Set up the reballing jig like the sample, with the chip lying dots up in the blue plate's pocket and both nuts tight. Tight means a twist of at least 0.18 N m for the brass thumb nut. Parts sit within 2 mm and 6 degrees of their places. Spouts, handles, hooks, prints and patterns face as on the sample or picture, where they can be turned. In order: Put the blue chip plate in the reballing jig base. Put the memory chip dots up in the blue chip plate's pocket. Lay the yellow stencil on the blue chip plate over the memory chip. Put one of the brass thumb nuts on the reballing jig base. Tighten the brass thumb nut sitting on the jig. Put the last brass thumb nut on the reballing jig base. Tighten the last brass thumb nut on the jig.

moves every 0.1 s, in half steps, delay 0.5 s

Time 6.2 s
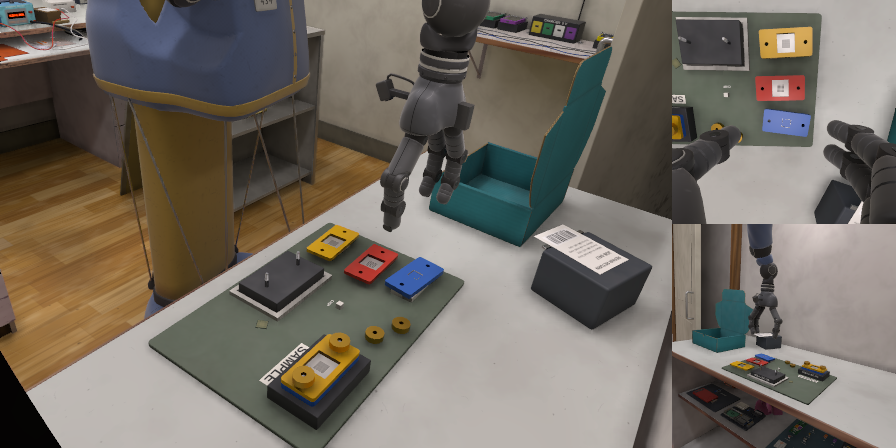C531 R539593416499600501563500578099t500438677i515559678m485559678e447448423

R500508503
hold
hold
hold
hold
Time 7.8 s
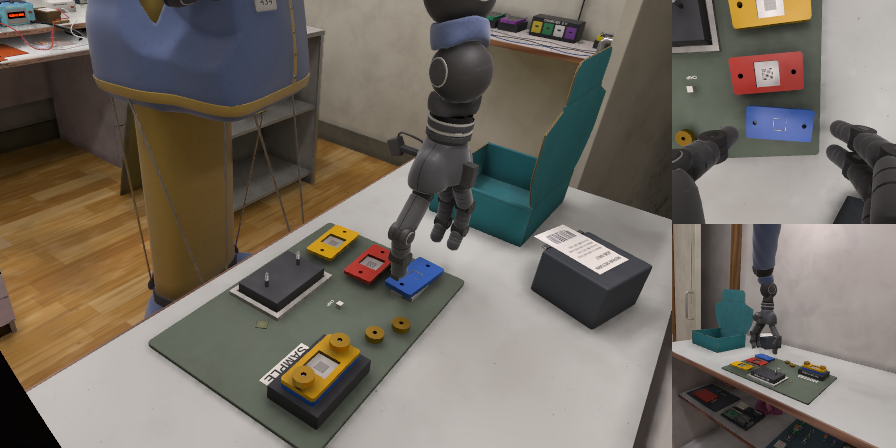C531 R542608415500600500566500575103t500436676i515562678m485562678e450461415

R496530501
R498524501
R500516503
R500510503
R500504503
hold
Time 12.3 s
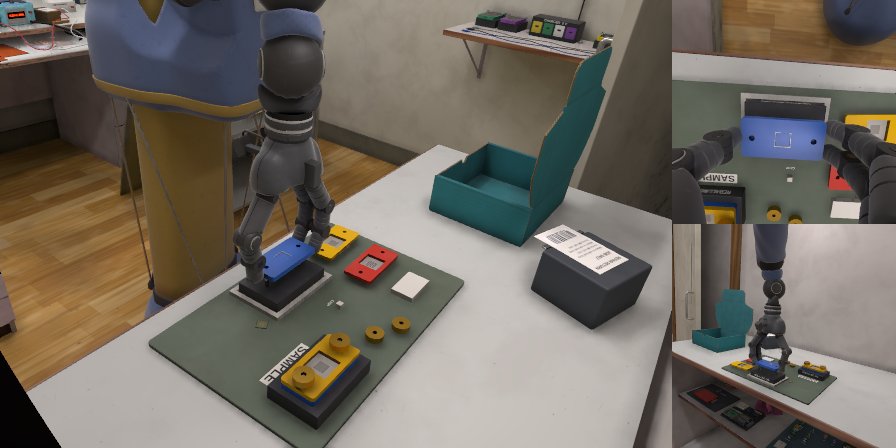C531 R491609408500600500558500582091t500442676i515555678m485555678e395472412

R500506503
R498506501
R498506501
R500504503
R500502503
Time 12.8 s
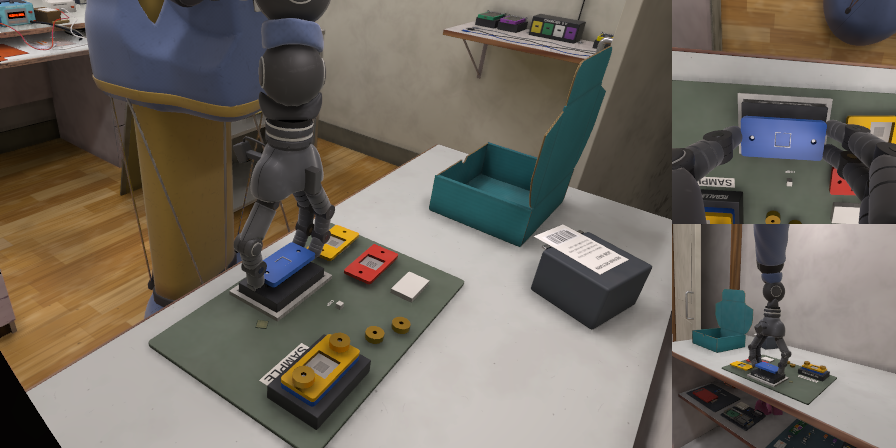C531 R491611408500600500558500581091t500442676i515555678m485555678e395473411

hold
hold
Rt500504500i500497500m500497500
R500494503t500501500i500500501m500500501
R500488503t500498500i500502500m500502500
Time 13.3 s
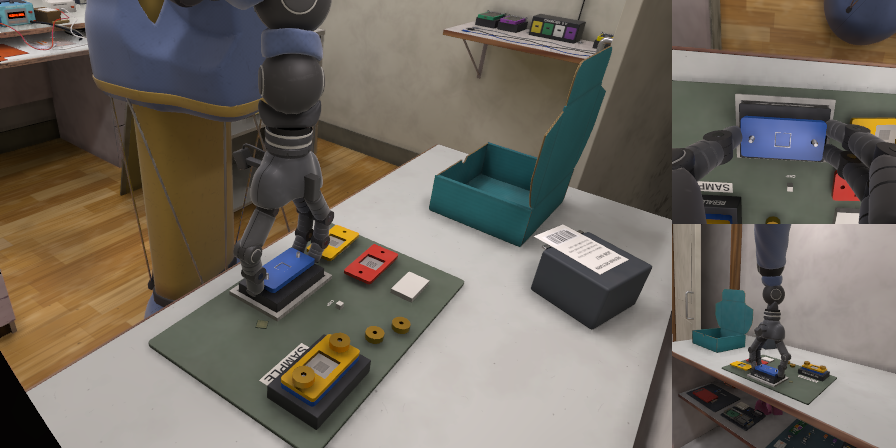C531 R491614408500600500558500581091t500442676i515555678m485555678e396474411

R500480503t500497500i500503500m500503500
R500476503t500497500
R500478503t500499500i500503500m500503500
R500486503
hold
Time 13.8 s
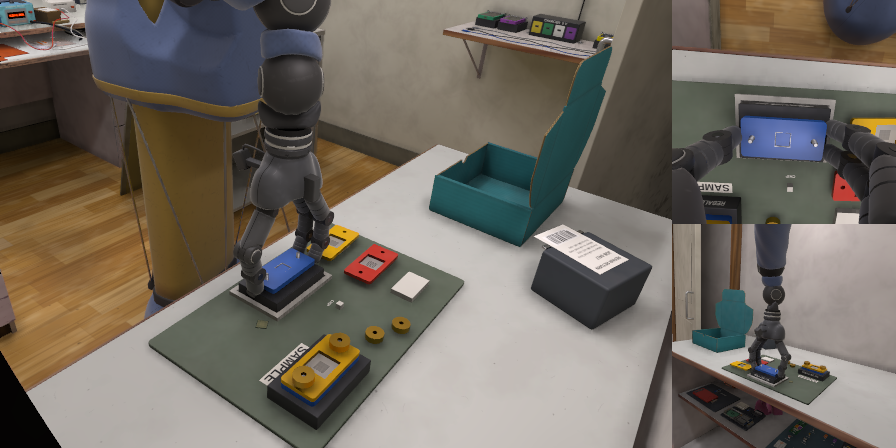C531 R491613408500600500558500581093t500441676i515556679m485556679e396474411

hold
R497496503
hold
R500492503t500510500i500493499m500492499
R500488503t500513500i500489500m500489500
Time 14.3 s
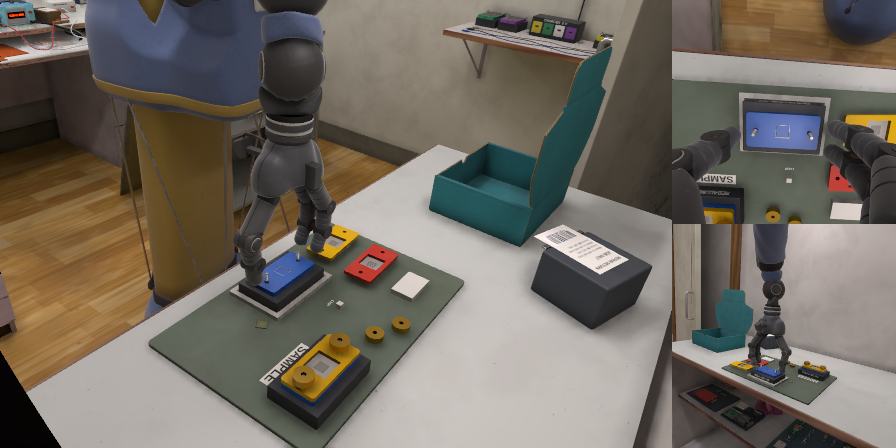C531 R491609408500600500558500582098t500439676i515559679m485559678e395472412

R499478498500490500500i500488499m500488499
R498466494500472500500t500510494i500488493m500488492
R494462481500454500500t500510488i500488487m500488487
R488466465500436500500t500512484i500488484m500488484
R485476449500424500500t500511488i500489489m500489490
R485488442500422500500i500495494m500496494
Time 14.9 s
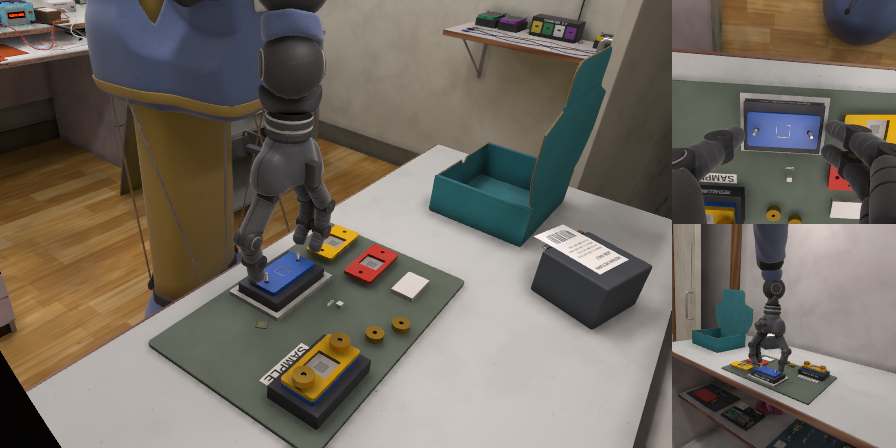C531 R491608408500600500557500582081t500449677i515552678m485551678e394471413

R485498442498420501500t500504497i500497498m500498498
R485512449498418501500t500503499i500497499m500497499
R488524455500414500500t500500503m500498499
R491534465500410500500t500500504i500492498m500492498
R492540478499408498500t500501499i500499500m500499500
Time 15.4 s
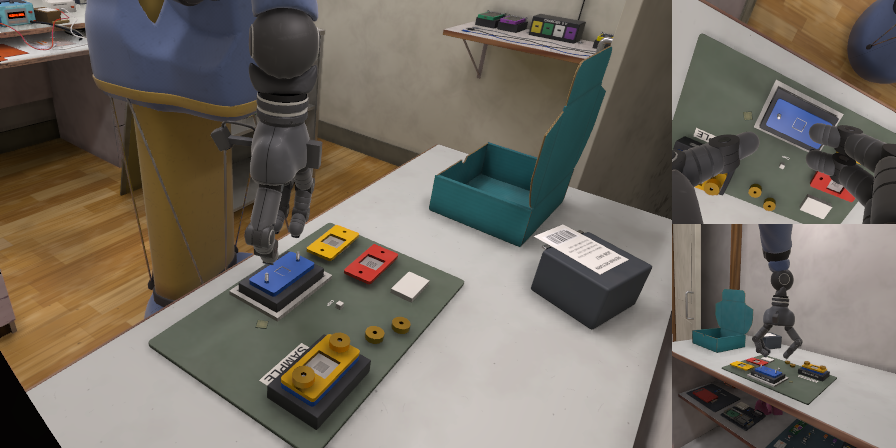C531 R489601399500600501506499600044t500466660i515532661m485532661e392465416

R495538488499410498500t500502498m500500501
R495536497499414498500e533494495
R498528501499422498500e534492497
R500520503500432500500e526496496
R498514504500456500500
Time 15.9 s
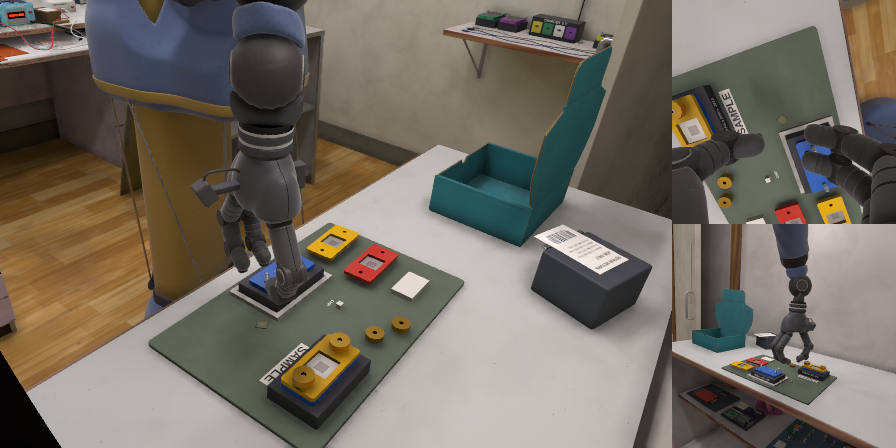C531 R486606387500600501439499579038t500468661i515528659m485529659e396463416

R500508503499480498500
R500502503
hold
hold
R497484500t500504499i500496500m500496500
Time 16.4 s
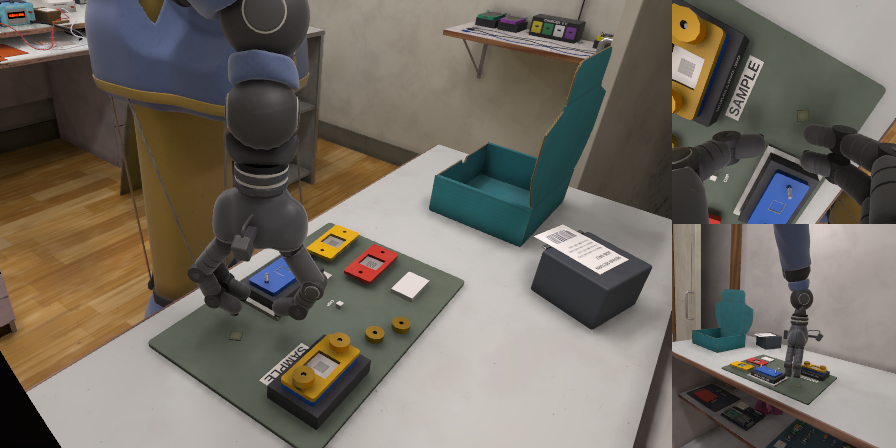C531 R485616385500600500401500511036t500470659i515528660m485528660e405460416

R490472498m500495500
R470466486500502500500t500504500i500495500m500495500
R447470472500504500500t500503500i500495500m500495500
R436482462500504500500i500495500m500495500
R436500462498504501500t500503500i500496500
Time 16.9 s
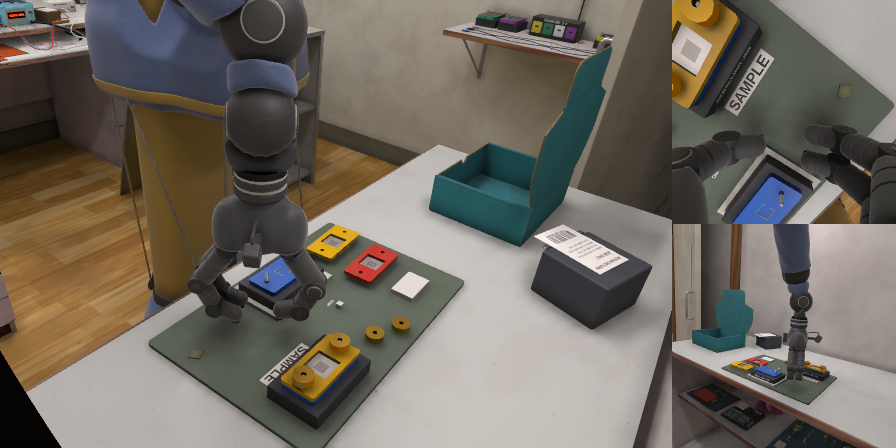C531 R485617385500600500400500506036t500470659i515528660m485528660e404460416

R450516469500504503500t500503500
R466524482t500501500i500501500m500500501
R482524492498502501500t500502499i500497499m500497499
R494516500498504501500t500502500i500499500m500499500
R498506504t500503499i500498500m500497499
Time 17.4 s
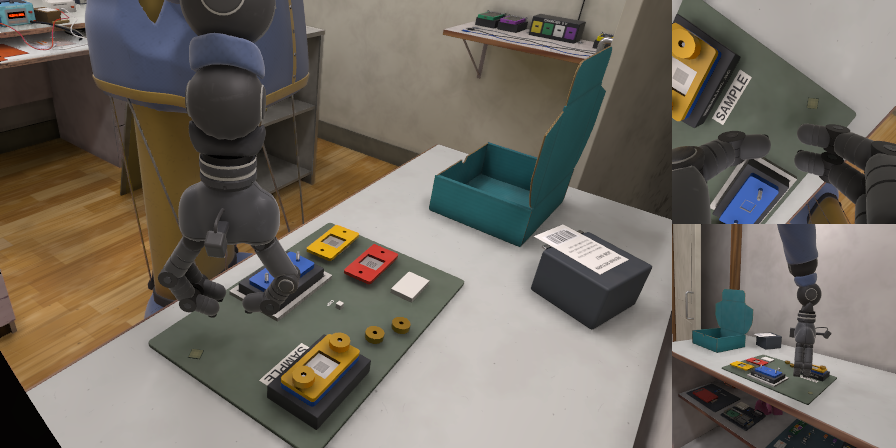C531 R474611378501600500400501508023t500476658i515521660m485520660e394458420

Rt500501501i500501501m500501501
R500496503
Rm500502500
Rm500501500
hold
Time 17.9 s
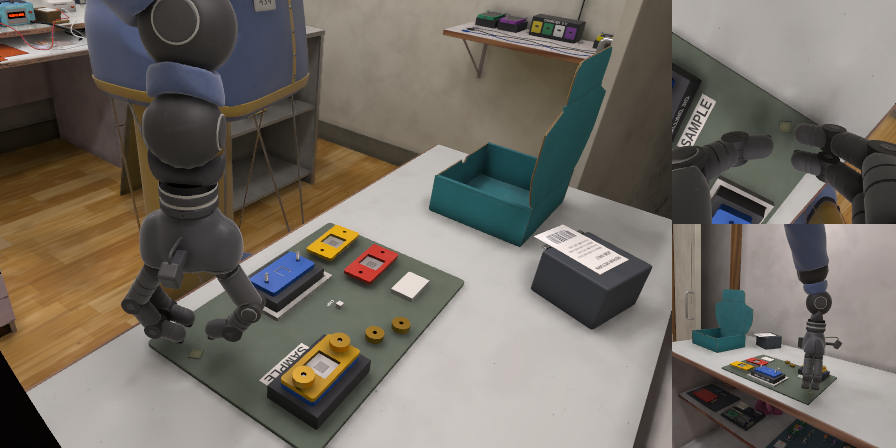C531 R468618374499600500401499512017t500479658i515518659m485518660e393461418

R498498501
R498502501
R498506501500498497500
R498508501
R498508501500500500500
R500506503
R500506503
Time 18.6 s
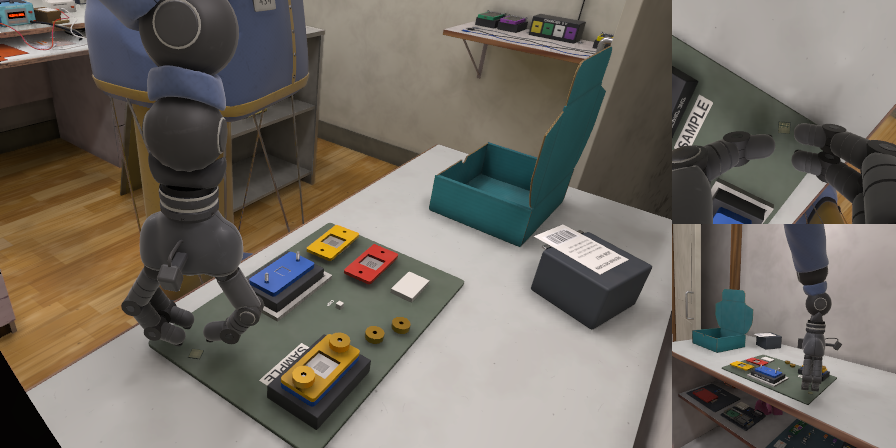C531 R468618374499600500401499512018t500479659i515519660m485519660e393462418

R500506503
R500506503
R500506503
R498506501
R498506501
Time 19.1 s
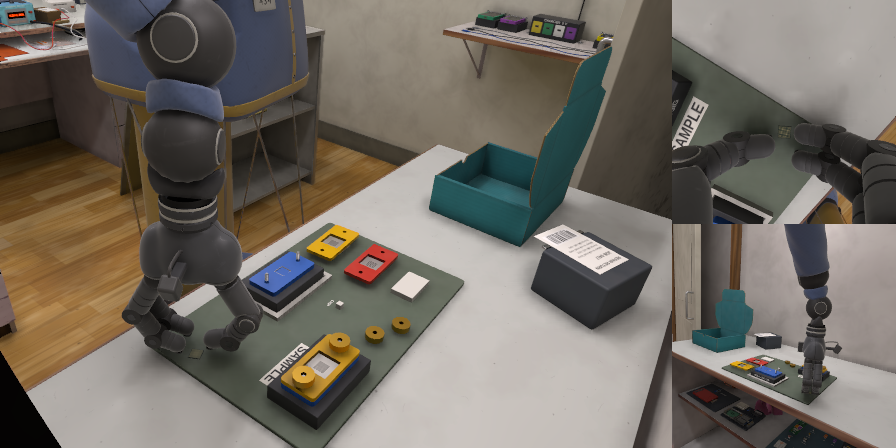C531 R468621373500600500401500511018t500479659i515519660m485519660e393464417

hold
R500496503
hold
hold
hold
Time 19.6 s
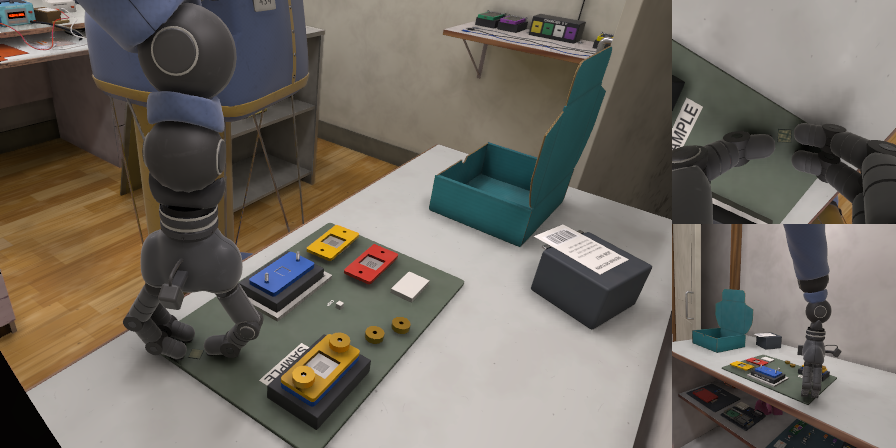C531 R468624373500600500401500511017t500480659i515519660m485519660e394465415

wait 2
Rt500502500i500498500m500498500
Rt500505500i500495500m500495500
Rm500495500
Rt500504500i500495500m500495500
Rt500503500i500495500m500495500
Rt500499500i500499500m500495500
Ri500500499m500495500
Rt500501499i500498499m500500499
R500498503t500503499i500497499m500500499
Rt500504499i500496499m500500499
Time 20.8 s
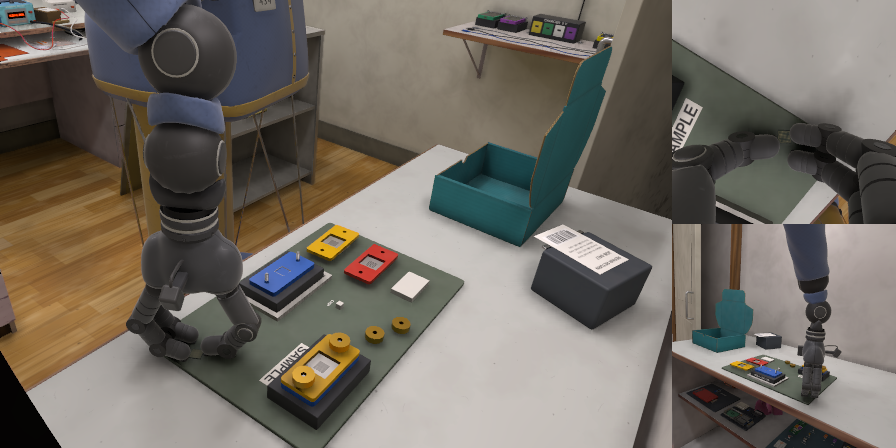C531 R468624373500600500401500511008t500484659i515515661m485514660e394465415

R500500503t500503498i500496498
Rt500503498m500499499
R498498504
hold
hold
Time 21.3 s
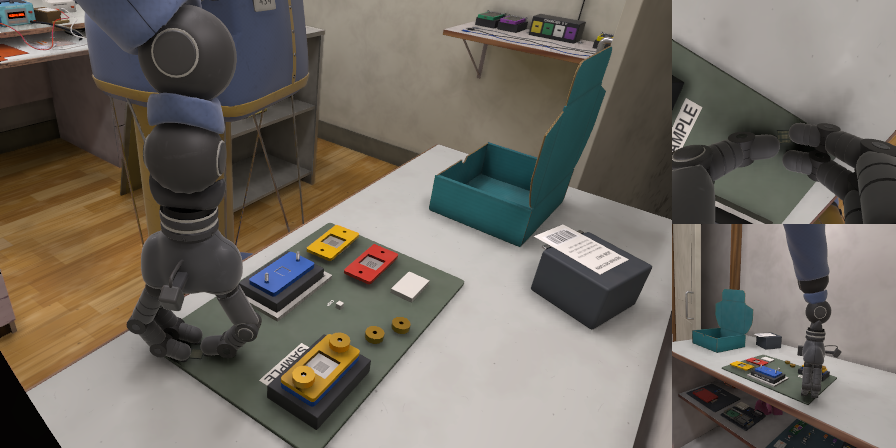C531 R468624373500600500401500511006t500484659i515514661m485510660e394465415

R500500503
hold
R500498503
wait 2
R500482503500502500500
R500466506500506500500
R510444518499512498500
R520432536499516498500
R538440560500520500500
R553462581501524502500
